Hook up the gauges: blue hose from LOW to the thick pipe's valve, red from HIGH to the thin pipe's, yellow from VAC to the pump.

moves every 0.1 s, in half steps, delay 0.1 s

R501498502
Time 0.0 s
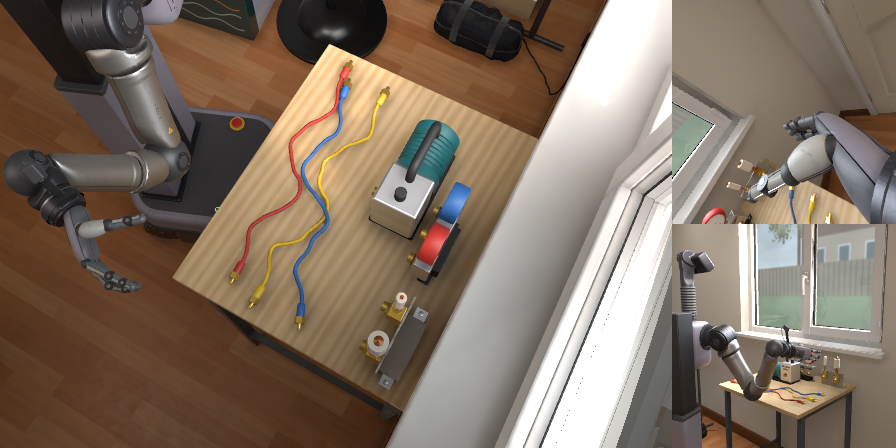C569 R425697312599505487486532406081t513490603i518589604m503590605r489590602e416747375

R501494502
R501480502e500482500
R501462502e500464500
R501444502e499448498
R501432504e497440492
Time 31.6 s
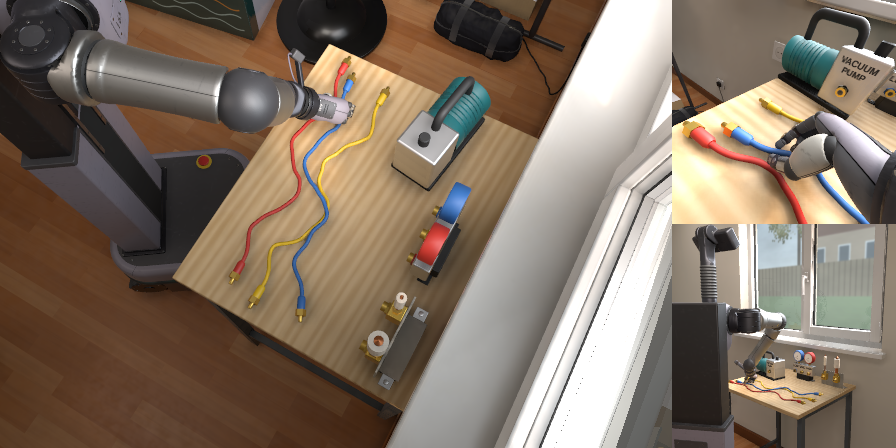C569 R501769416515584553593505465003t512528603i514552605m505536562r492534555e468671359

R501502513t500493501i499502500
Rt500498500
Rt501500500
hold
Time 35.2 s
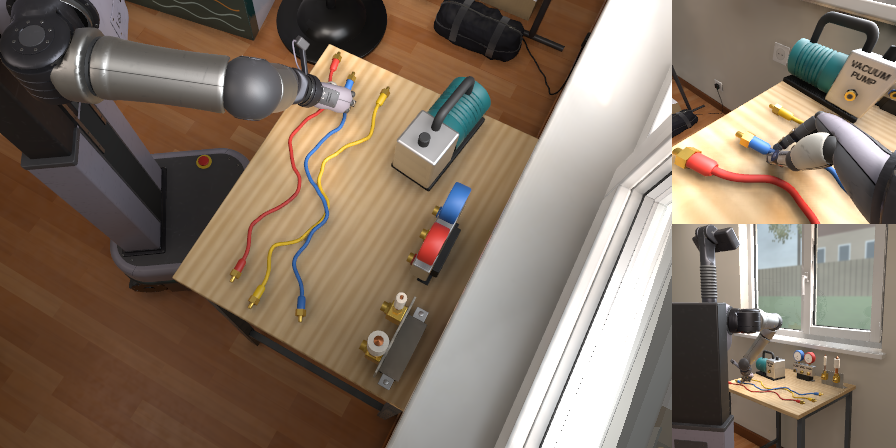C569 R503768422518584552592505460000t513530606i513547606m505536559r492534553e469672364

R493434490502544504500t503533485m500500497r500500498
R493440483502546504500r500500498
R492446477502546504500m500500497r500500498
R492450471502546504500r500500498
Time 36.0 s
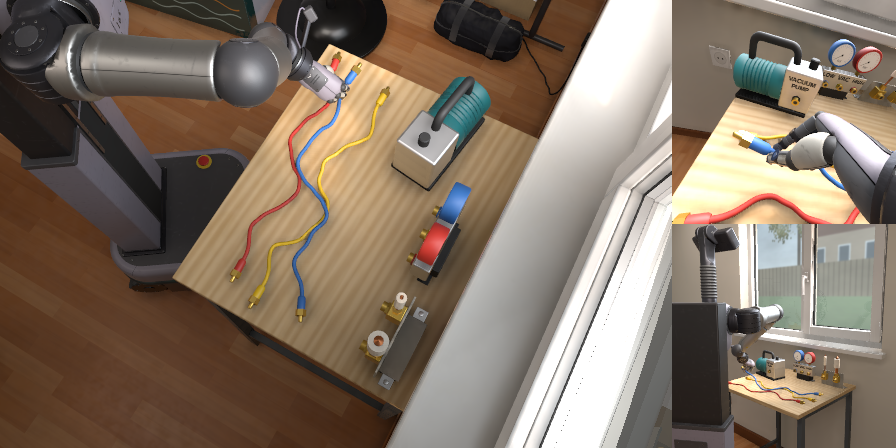C569 R503750416537583542564510424000t513530606i513547606m505537554r492535548e469660362

R492472451503546501500
R494476446503546503500r500501499
R496480441503546503500
R499484435505548502500
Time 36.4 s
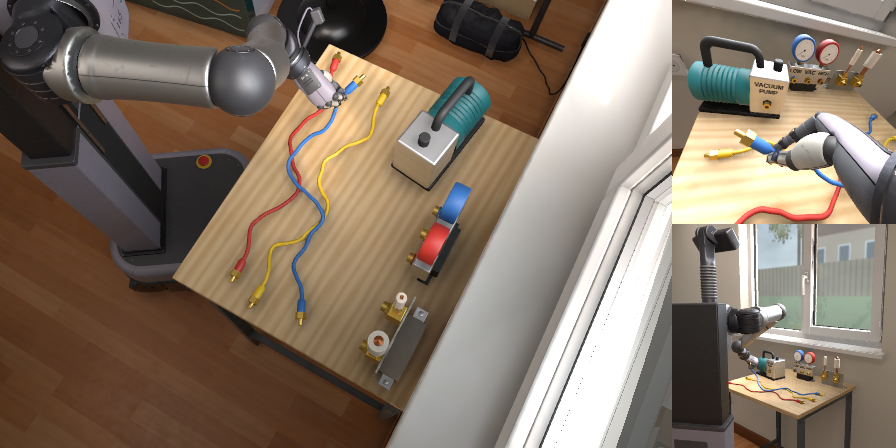C569 R502744406547583531538512409000t513530606i513547606m505538553r492536547e468659358

R502488434504548500500
R509492433504548500500
R516496435504546500500
R521500437504546500500
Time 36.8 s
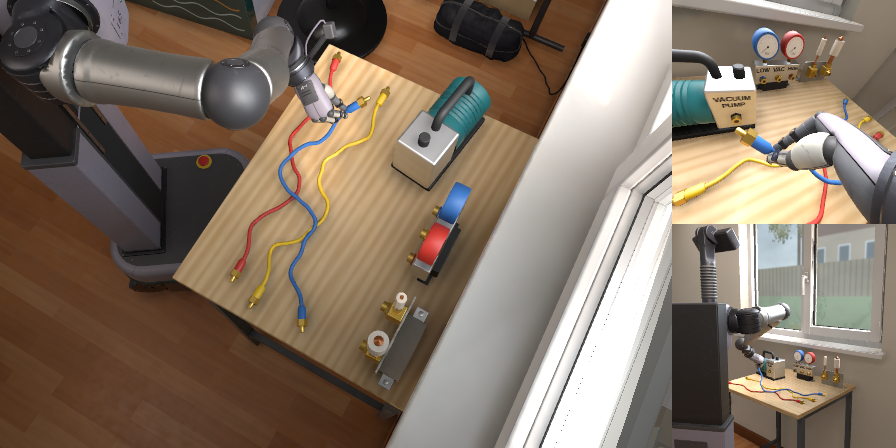C569 R502742395553583520512515402000t513530606i513547606m505538553r492536547e467659353

R526506434504546500500
R539512427504546500500
R551520420506546498500
R563530412507546497500
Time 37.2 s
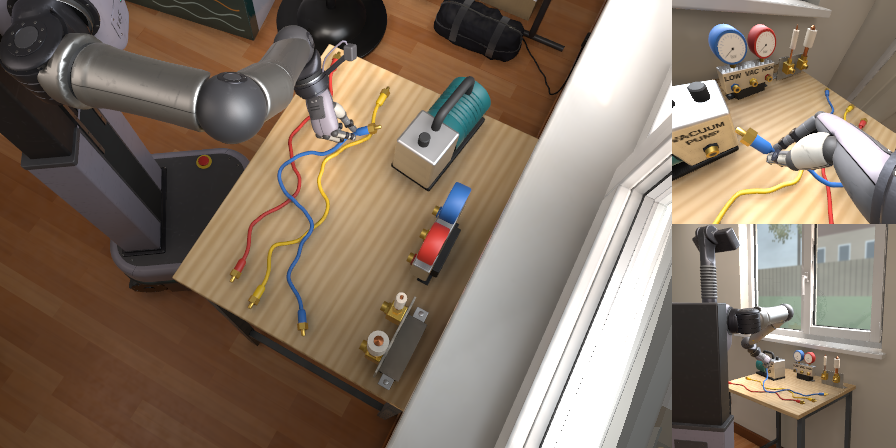C569 R507743383556582507486518403000t513530606i513547606m505538553r492536547e465660348

R573538410507544497500
R576548413509542496500
R576552422507538497500
R562552441505526496500
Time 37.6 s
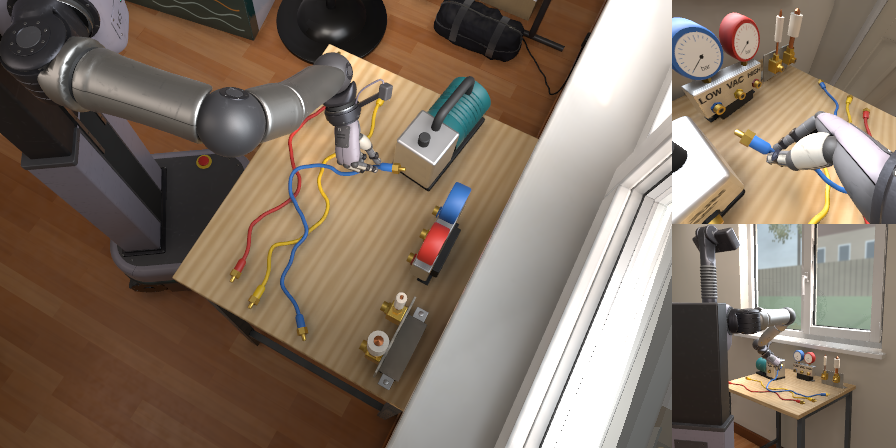C569 R518749368558582496462523410000t513530606i513547606m505538553r492536547e465665346

R547546463503516497500
R527528482
hold
R502502499
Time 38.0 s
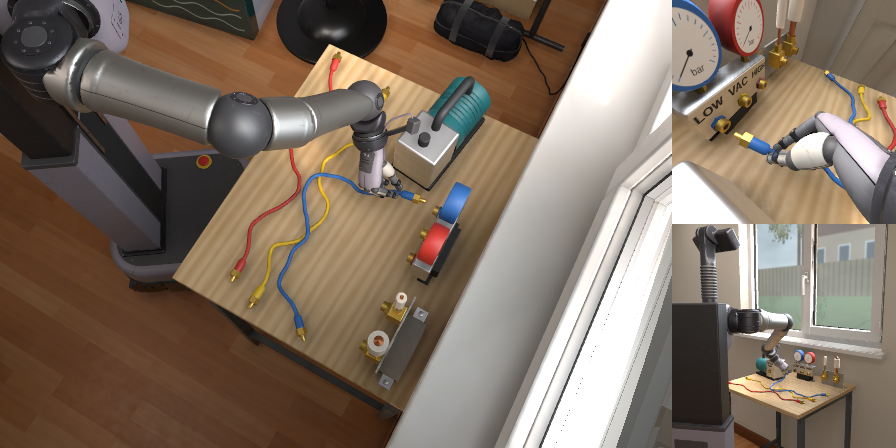C569 R527757360558581491452525416000t513530606i513547606m505538553r492536547e466673350

hold
hold
hold
hold
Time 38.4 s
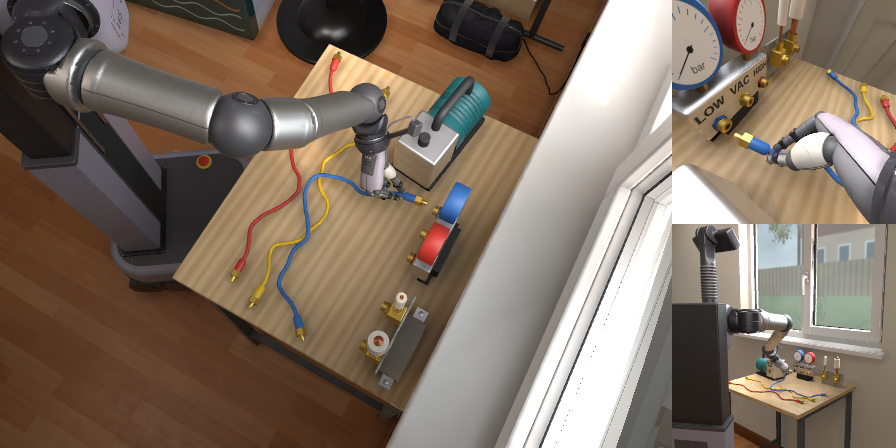C569 R528758359558581491451526416000t513530606i513547606m505538553r492536547e466673350

hold
R497496503
hold
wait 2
R505498491
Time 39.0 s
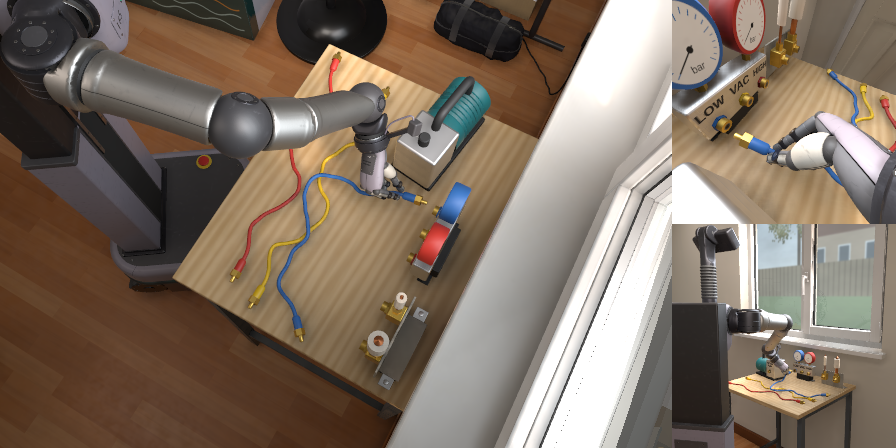C569 R528758360558581491451526416000t513530606i513547606m505538553r492536547e466673350

R510500483
R514502481
R512502486
R510500493
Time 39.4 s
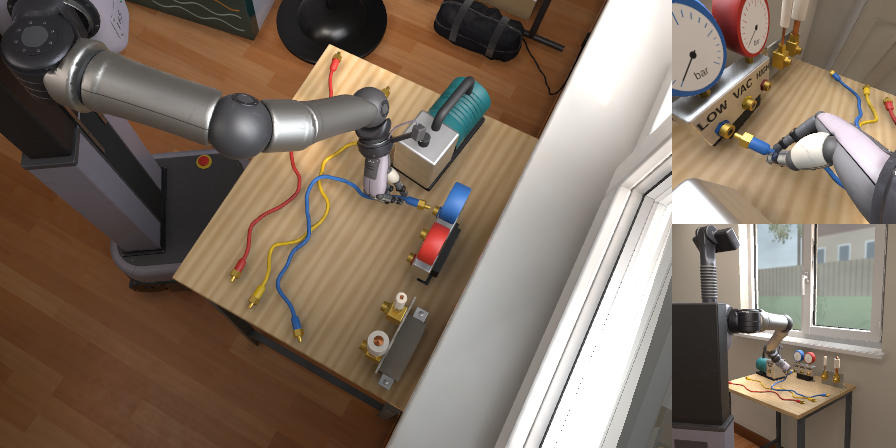C569 R530758357558581491451526416000t513530606i513547606m505538553r492536547e466674350

R509498496
R507496497
R507496497499500498500
R504494500494502492500
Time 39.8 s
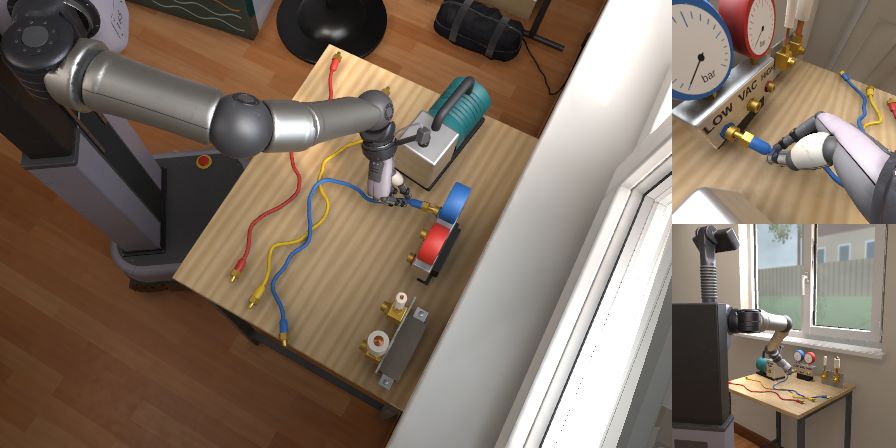C569 R531759356558581491451526416000t513530606i513547606m505538553r492536547e466674350

R506490504490504482500
R505488507485506476500
R508486508484508472500
R509490505484508472500
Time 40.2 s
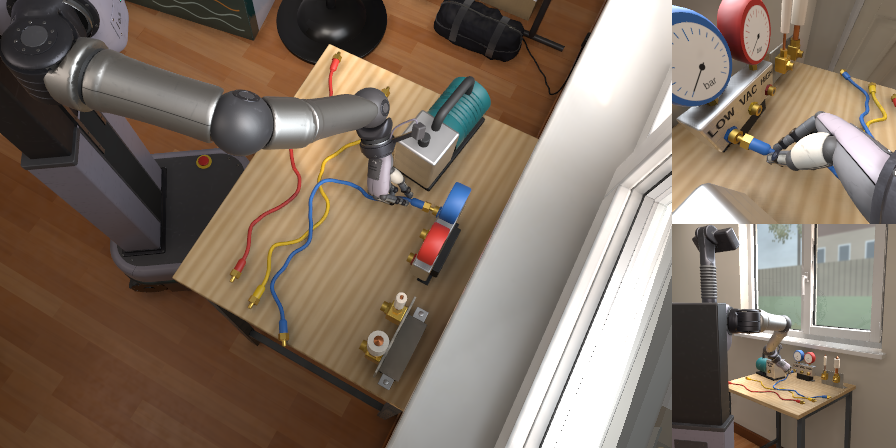C569 R532758356563576487452526416000t513530606i513547606m505538553r492536547e466674351

R511496500486508473500
R508498499490506481500
hold
hold
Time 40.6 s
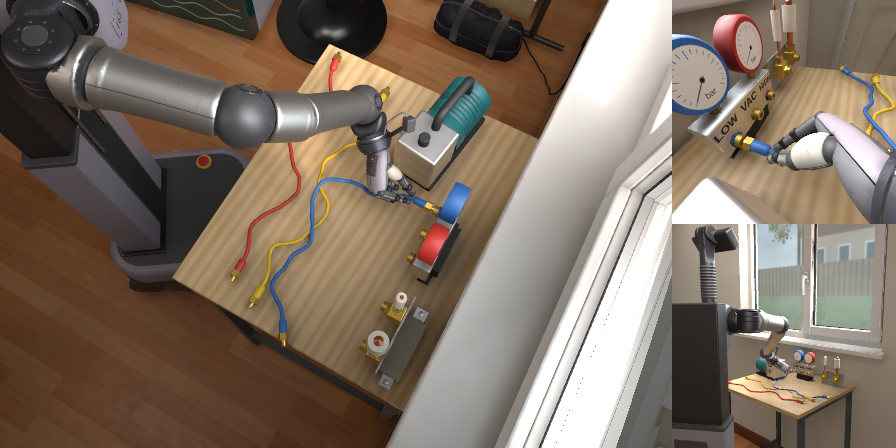C569 R533756357573565478452526416000t513531606i513547607m505538553r492536547e467676355

hold
hold
R513500495t505542476i509461475
R517500493t506545472i510458471
R522500491t506546471i510458470
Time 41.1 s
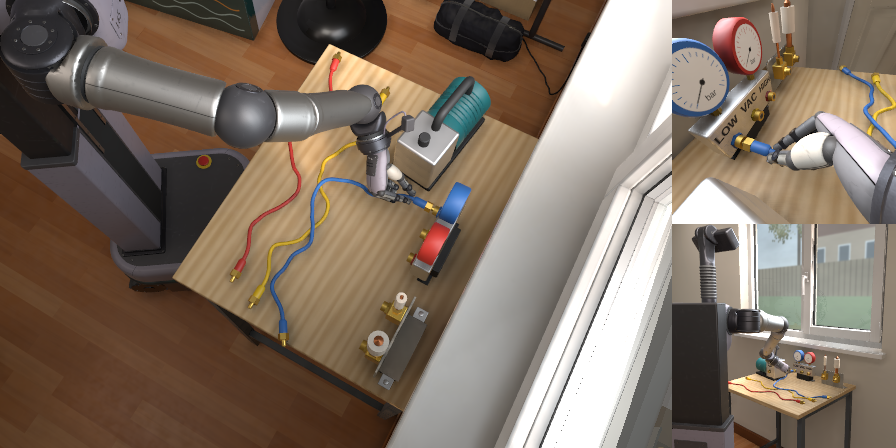C569 R533756357573564478452526416000t513531606i513547606m505538553r492536547e467676355

R523500488
R525500487
R524500485
hold
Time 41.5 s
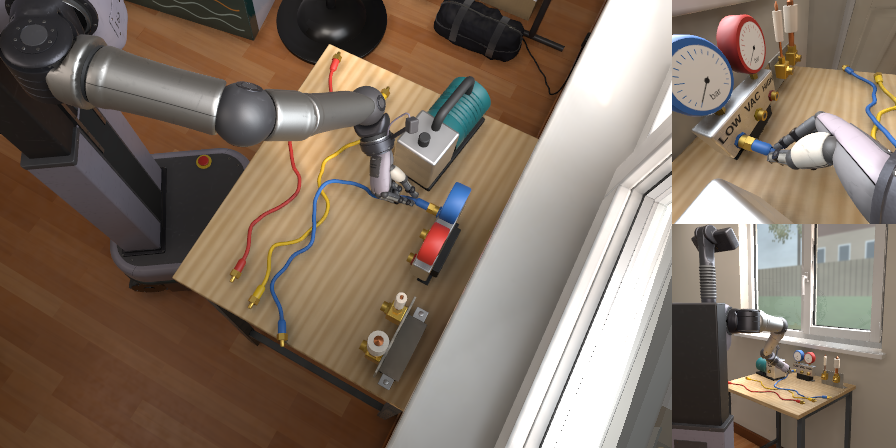C569 R535757356573564478452526416000t513532606i513548607m505538553r492536547e467677356

hold
hold
hold
hold
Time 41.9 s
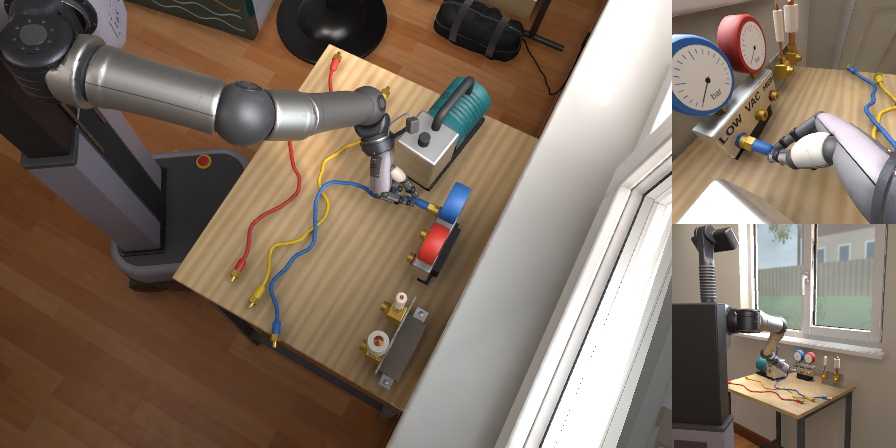C569 R535757356573565478452526416000t513532606i513549607m505538553r492536547e467677356

R512498493t506543474i510458472
R507498497t505540477i509460475
R502498499t504538479i508462478
R498496501t504536481i508464480
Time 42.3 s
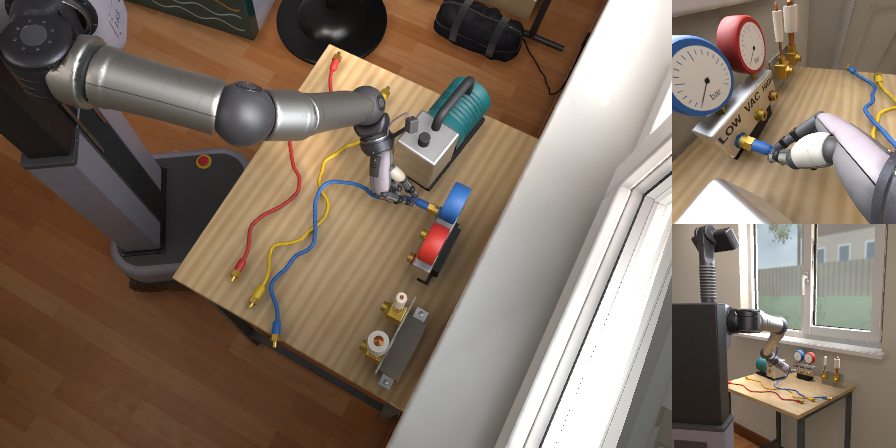C569 R534757356573564478452526416000t513532606i513549607m505538553r492536547e467677356

R495496504t504535482i507465481
R495498504t504534483i507466482
Ri507467483
Rt504533484
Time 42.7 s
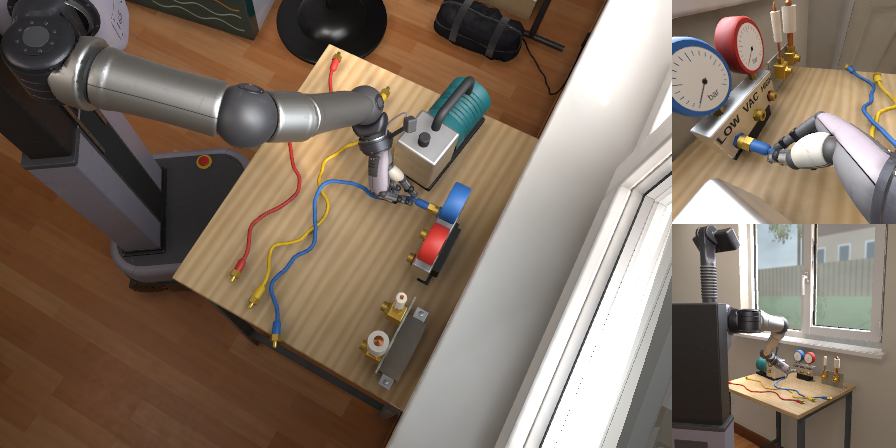C569 R534757356574564477452526416000t513532606i513548607m505538553r492536547e467676355

Rt503533484i506468483
hold
Rt503533485i506468484
hold
Ri506469484
Rt503532485
Rt502522490i504478490m500500502r500499502
Rt500503497i501497497m500499506r500499504
Rt500489498i500510498m500499507r500498507
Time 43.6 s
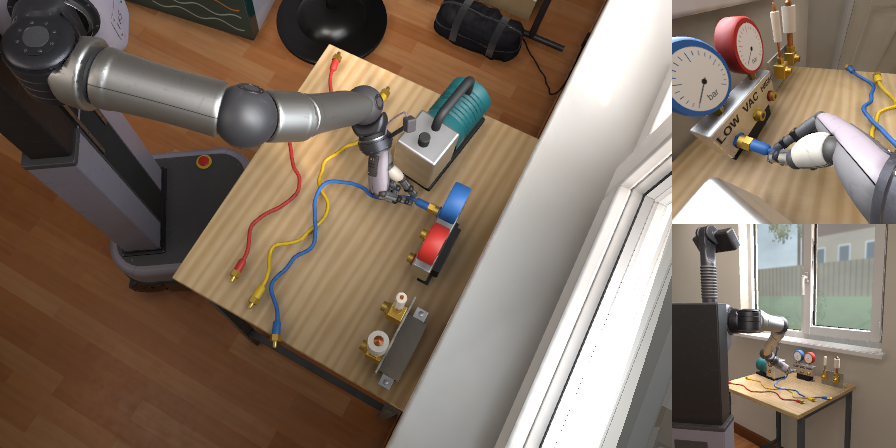C569 R534757357574564477452526416000t513531606i513548607m505537554r492536548e467676356

Rt500486498i500512498m500499506r500498507
Rt500486499i499512499m500500504r500499506
Rt500493500i499506500r500500505
Rt500498501i500501501
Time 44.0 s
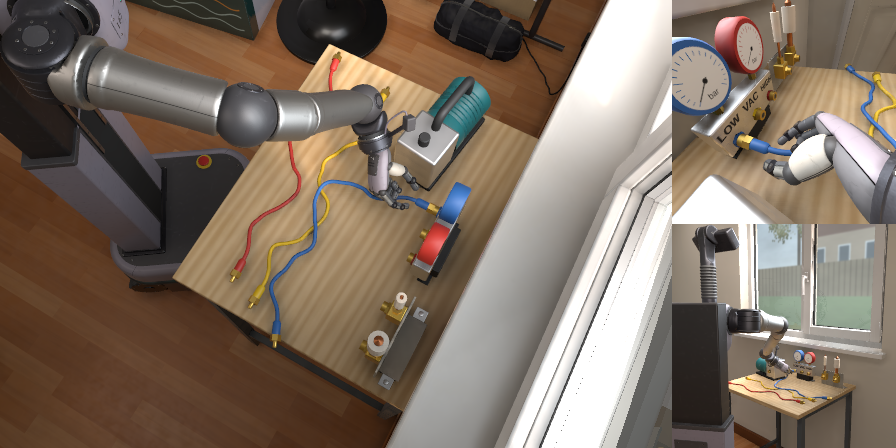C569 R534757357574564477452526416015t513520604i513559605m505536561r492533555e467676356

R496492500500502500500
R478464499498508501500t500501500i500499500e498482479
R456434495499516503500r500500499
R435426480498528505500r500500498
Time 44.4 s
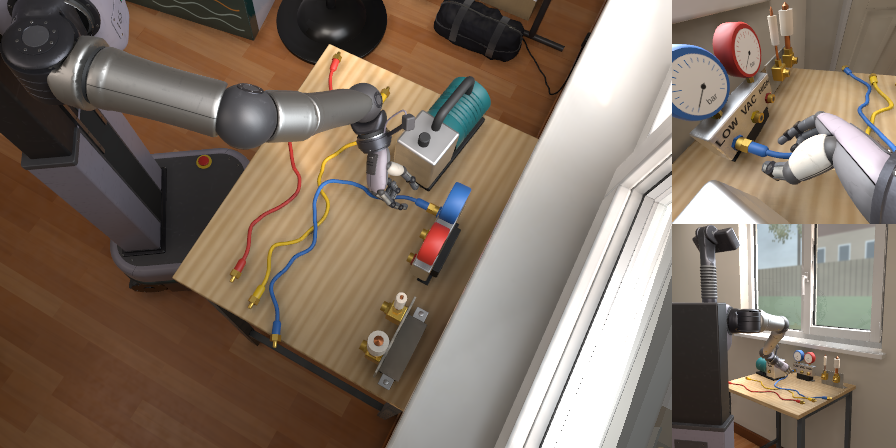C569 R533755357573564476451526417018t513518605i513560606m505536562r492534558e467675355

R422438464497538508500
R415464447498544510500
R415482438498548512500
R415494434498548512500
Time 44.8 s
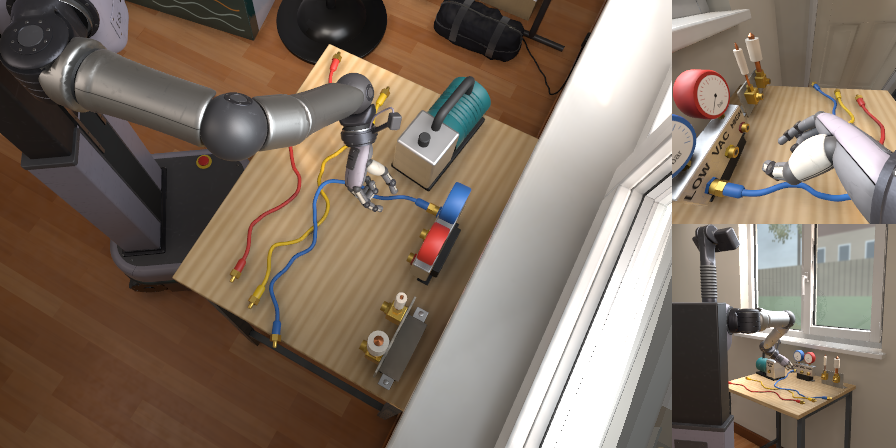C569 R521745351565566463436523427017t513519604i513560605m505536562r492534556e465668347

R415498432498548512500
R415500432500548511500
R416500431500548511500
R416500431500548511500
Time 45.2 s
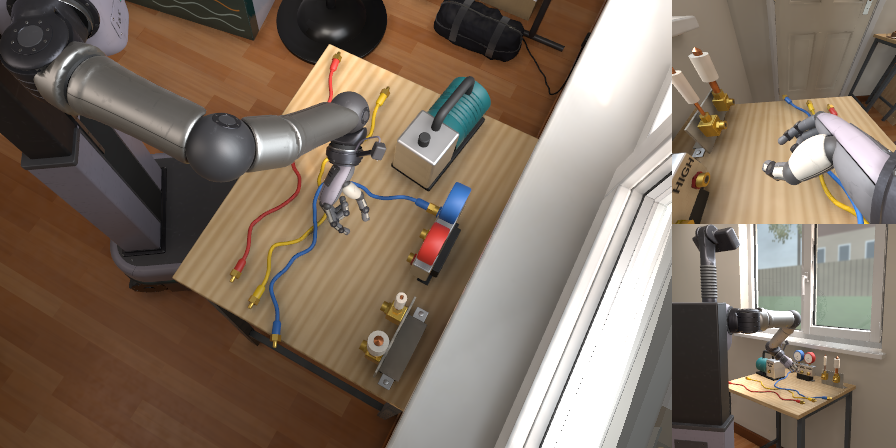C569 R505745338546570446415518450017t513519604i513560605m505536562r492534556e461668339

R418502430502548510500
R416502429502548510500
R417502429504548509500
R417506429505548511500
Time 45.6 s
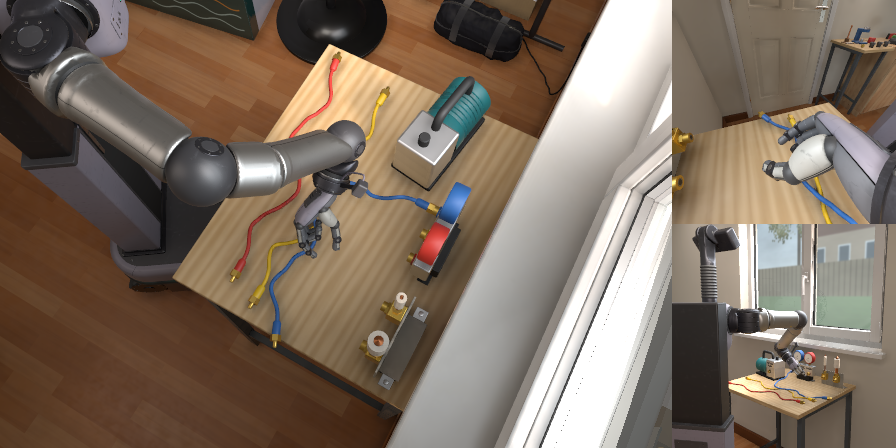C569 R491746326526573437404513475017t513519604i513560605m505536562r492534556e455668330

R422514429507548510500
R427532431506548508500
R438548437506546508500
R457564449505536507500
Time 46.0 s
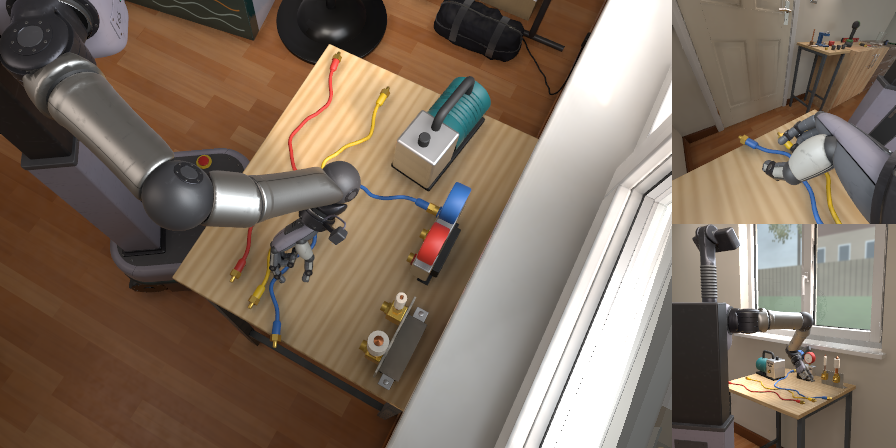C569 R477749314504576435400508503017t513519604i513560605m505536562r492534556e448669322

R474570463504524505500
R487554479503512501500
hold
hold
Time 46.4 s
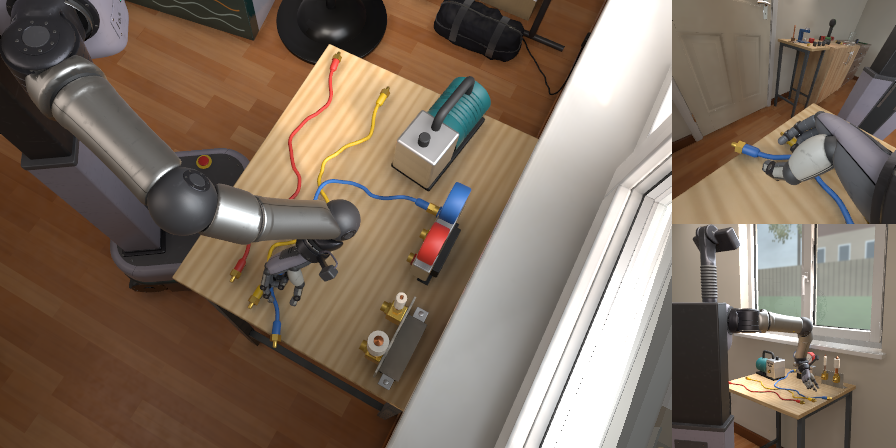C569 R472760307493577437402505517017t513519604i513560605m505536562r492534556e448675323

hold
hold
R491518495500496500500
R484536487500490500500
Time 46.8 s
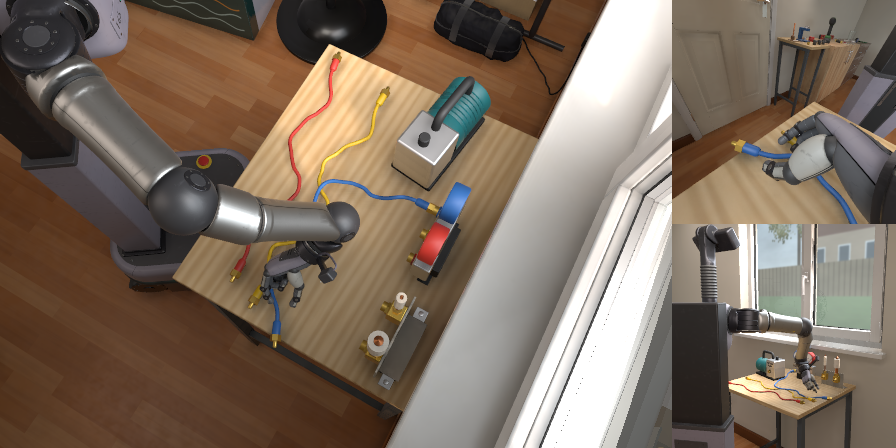C569 R472760307493578437402505517017t513519604i513560605m505536562r492534556e448675323

R481544482500488500500
R485538480500490500500
R491528484
R493520488
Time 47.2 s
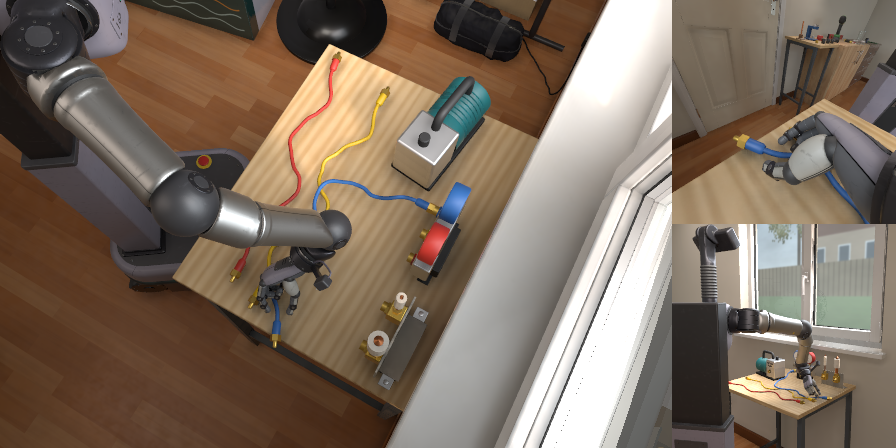C569 R470767304496578437401505512017t513519604i513560605m505536562r492534556e448678323

R495512493499498498500
hold
hold
R499500498500500500500
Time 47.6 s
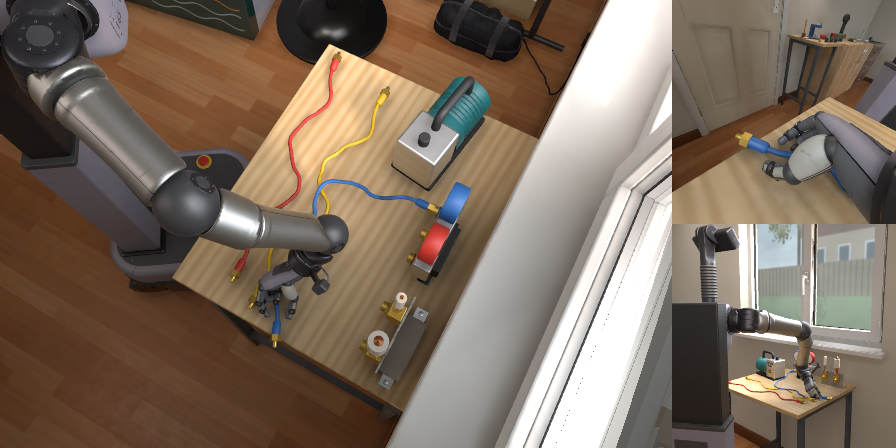C569 R469769303498577437401505510017t513519604i513560605m505536562r492534556e448680324

hold
hold
hold
R499500498t500504500i500497500
hold
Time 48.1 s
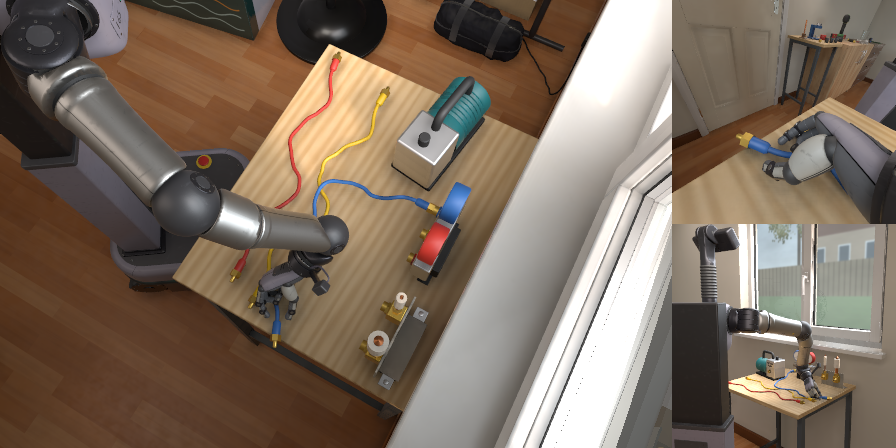C569 R469769303497577437401505511017t513519604i513560605m505536562r492534556e448680324

Rt500504500
Rt500504500i500497500
R500498500t500504500i500497500
hold
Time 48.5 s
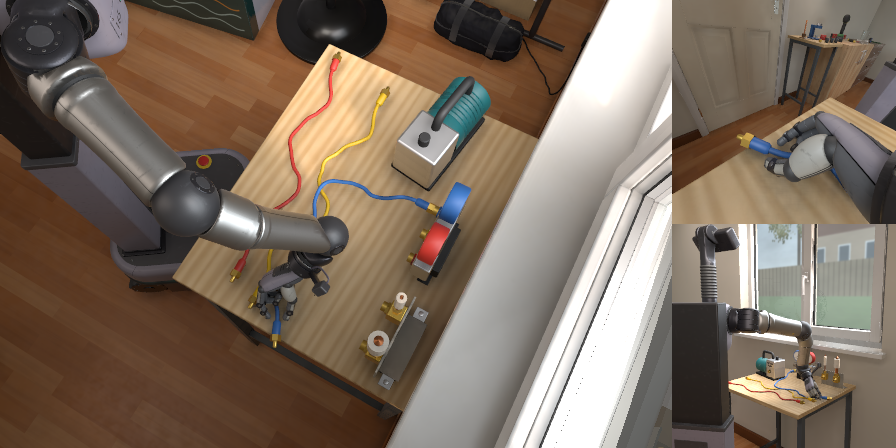C569 R469769302497577437401505511010t513524604i513557605m505536562r492534556e448680324

Rt500503500i500496500
Rt500504500
Ri500497500
R498496501500498500500t500504500i500496500
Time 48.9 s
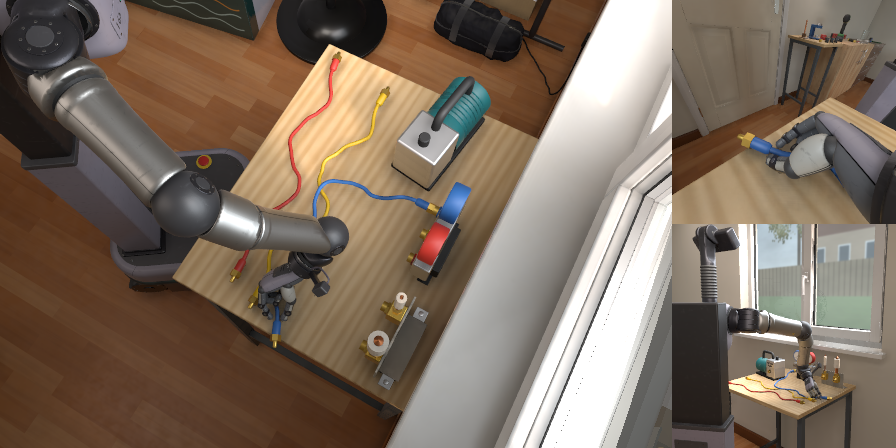C569 R469769302497577437401505511004t513528604i513553605m505536562r492534556e448680324

R498482501500486500500t500504500e487488484
R498466501500474500500t499504500i500496500
R500456500500462500500t499504500i500496500
R502456499500456500500t499504500i500496500
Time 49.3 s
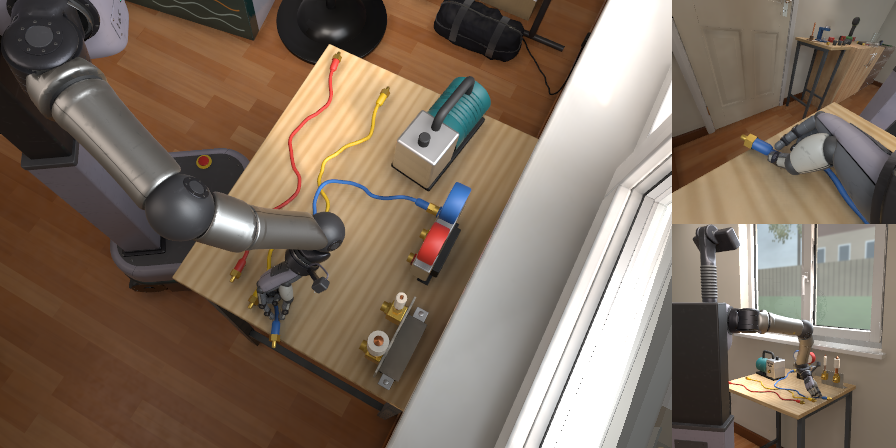C569 R470766302503578437400505502000t513532604i513549605m505536562r492534556e446678322

R508460499500454500500t500504500i500496500
R514464498499454498500t500504500i500495500
R523470497499454498500t500502500
R526476495500454500500t501507498i501493498r500500499
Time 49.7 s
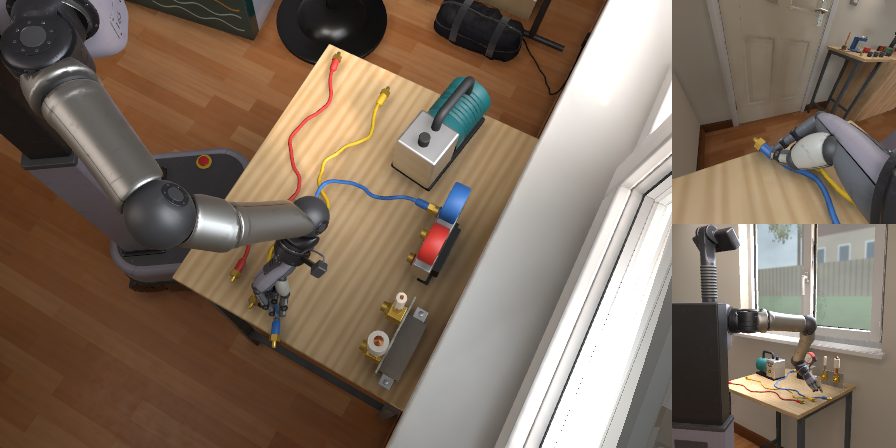C569 R472760302519578440403505476000t512535605i513546606m505536562r492534556e442672317

R532482493500454500500t501508497i501492497m500500497r500500497
R534486492500454500500t501505498i501495498
R535490491500452500500t501506498i501494498
R535492490500452500500m500500498r500501498
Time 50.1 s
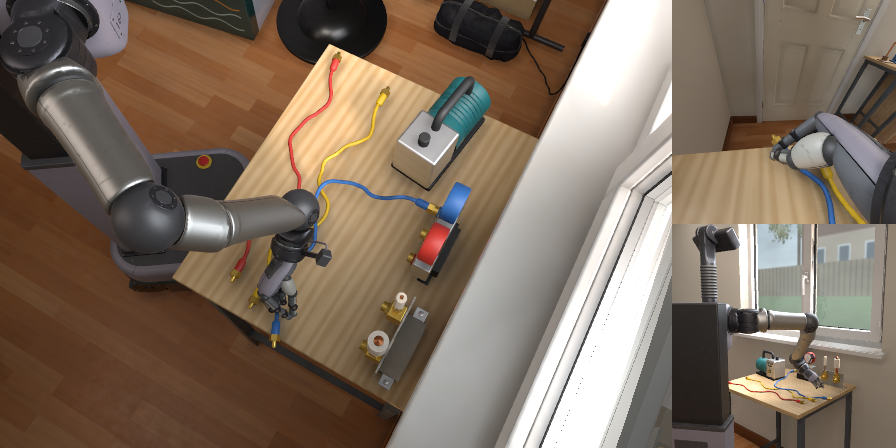C569 R477757301533578446411506454000t512536605i514544606m505537560r492534554e439669315

R535494491500452500500t501505498i501495498
R535496490499454498500r500501498
R534498488499454498500m500500499
R535502485500454500500
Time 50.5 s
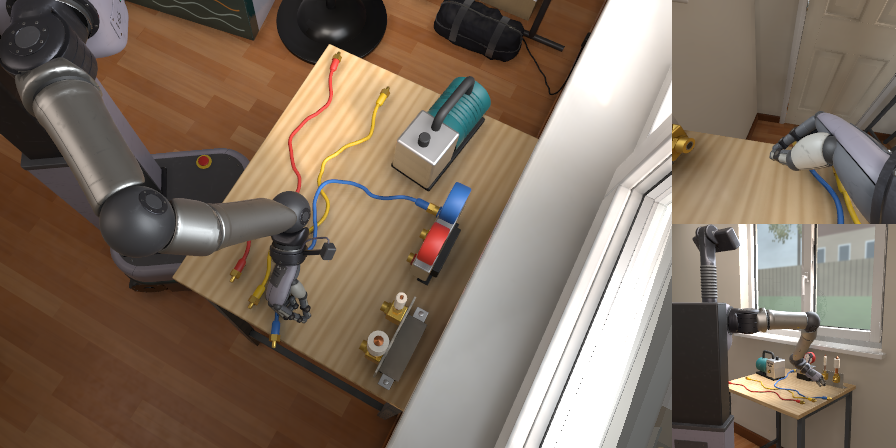C569 R484756299547578458429506430000t512536604i514544605m505537558r492535551e436668313

R534506483500458500500i501496499
R534508483500466500500t500504498
R523506488500478500500
hold
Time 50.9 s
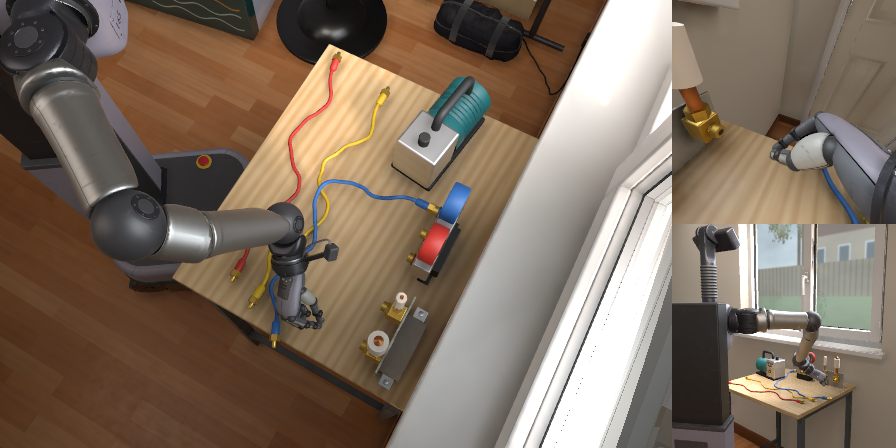C569 R490757296556578470447506415000t512536604i514545606m505537557r492535551e434667312

R504500500
hold
hold
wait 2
R492496506501514502500t500502499i500498499
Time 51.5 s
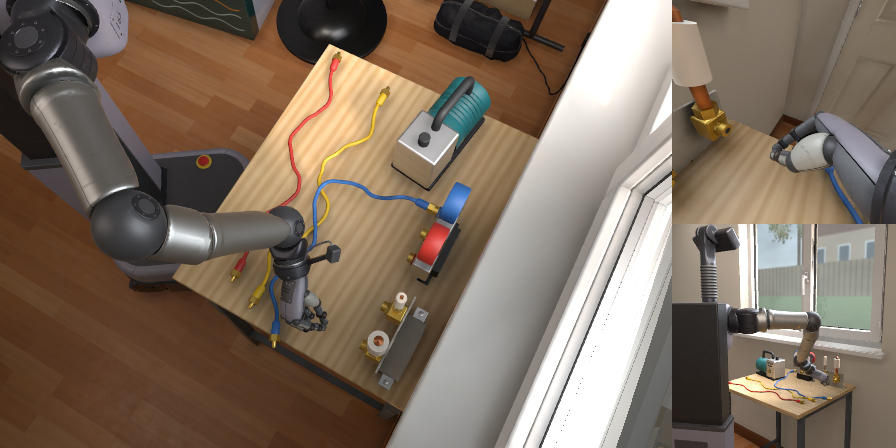C569 R491758296556578472450506414000t512536604i514545606m505537557r492535551e434667312

R483496512502530504500t500494500i499505500m500500502r500499502
R477494516502542506500t500486500i498513500m500500504r500499504
R475494517505546507500t500484500i498514500m500500505r500499504e521506513
R473496518505546507500t500489500i499511500m500500502e518508512
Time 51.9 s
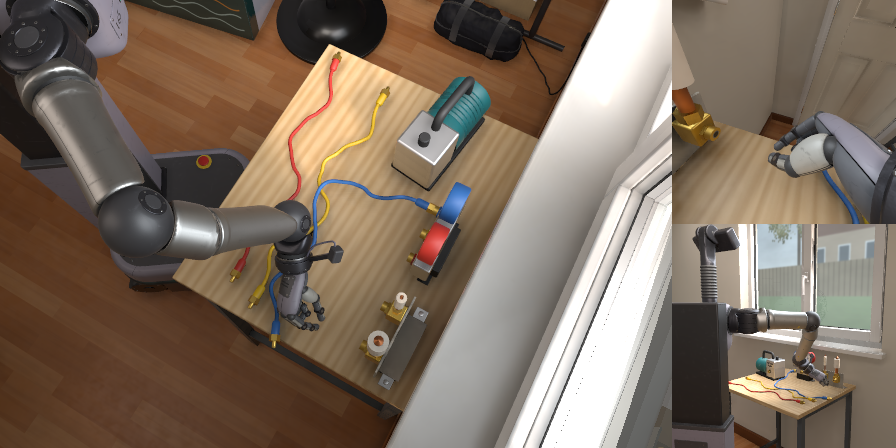C569 R488757297550579464436506423004t512528604i513552606m505536560r492534554e436667313

R473496518505546507500m500500501
R473498518505546507500
R476498519507546506500
R475500517506546504500
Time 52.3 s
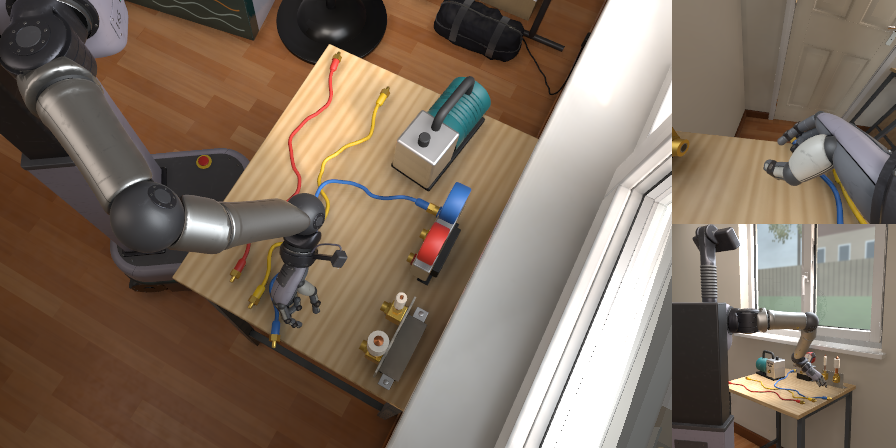C569 R483757300536582456418505443016t512520604i513560606m505536562r492534555e439668315

R475500517508546503500
R474502515508546503500
R474502515508546503500t501501500
R474504515508546503500
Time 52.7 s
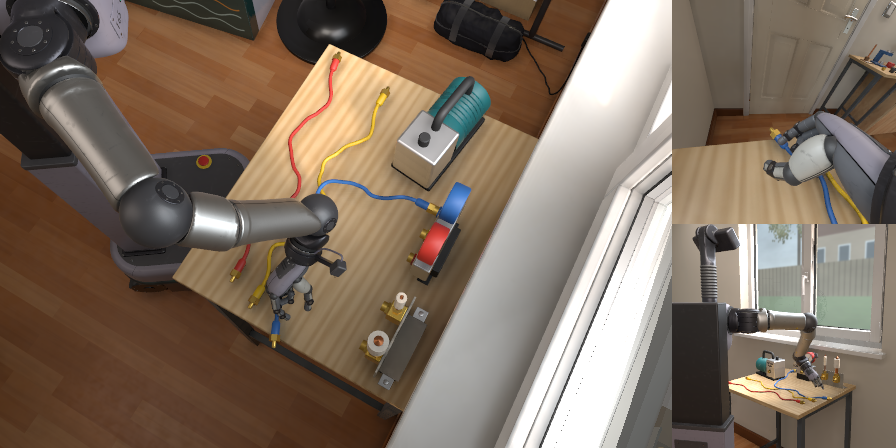C569 R479758302522585452406505466016t512520604i513560606m505536562r492534555e441669317

R474504515508546503500t500501501
R474506515507546501500
R476506515507546501500
R473508514506544499500
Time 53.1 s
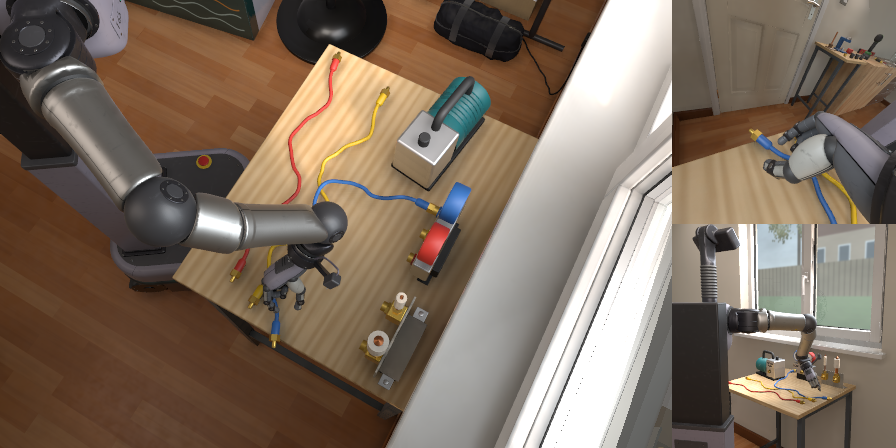C569 R475759304510587451401505489015t513520604i513560606m505536562r492534555e442671317

R473510514506538499500
R479506511504526500500
hold
hold
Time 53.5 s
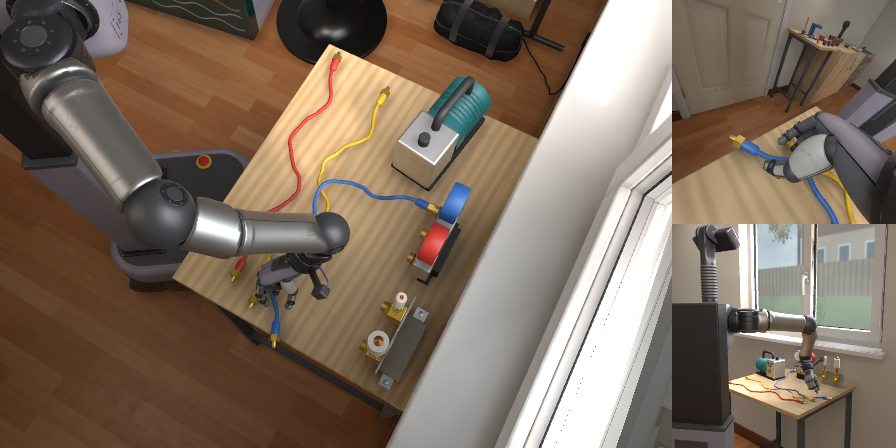C569 R470760306498589453401505513015t512521605i513560606m505536562r492534555e442672317

hold
hold
R496522491502498499500t500503499i500498500
R494544481t501511497i501491498m500500499r500500499
R492552477501498497500t500504499i500497499m500500501r500500501
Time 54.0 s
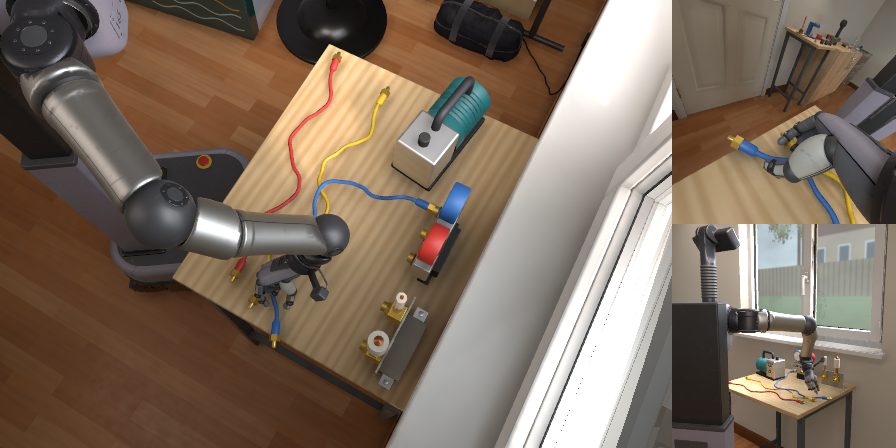C569 R470762306498589454401505514013t513522604i513559606m505536562r492534555e442672317

R494542481t501511497i501490497m500500499r500500499
R495524489t500499501i500501501m500500501r500500501
R497510497t501508498i501492498m500500498r500500498
Rt499493502i499506502m500500501r500500501
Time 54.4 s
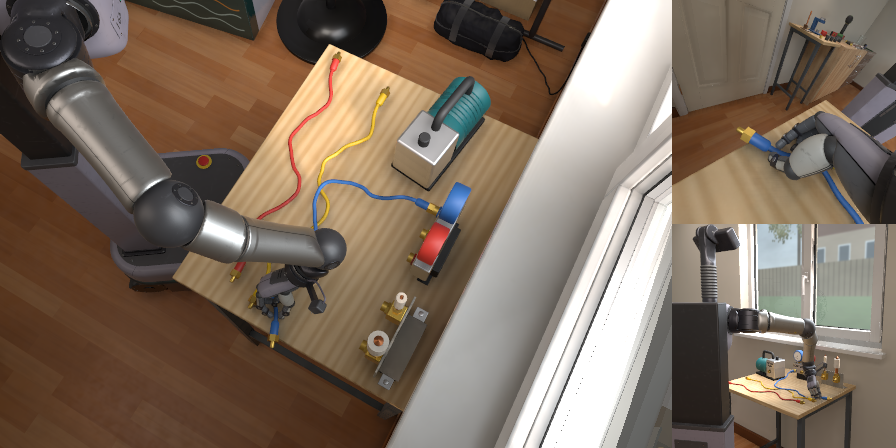C569 R469769302499589454401505513001t513531602i514551604m505536562r492534555e443676319

hold
Rt499491502
Rt500496501i499506502
hold
